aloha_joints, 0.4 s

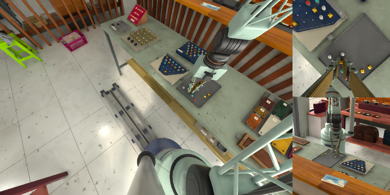R joints -19 23 138 0 19 0, 494 162 889, 0 0 -100, 34 -94 0, 13. Torso joints 48. Camera 34 243 1457, 38 24 -89, 52 -85 0
[-0.338, 0.401, 2.406, -0.006, 0.335, 0.001, 0.07, 0.048]

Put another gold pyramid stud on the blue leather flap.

[-0.354, 0.357, 2.371, -0.006, 0.413, 0.052, 0.00, 0.048]
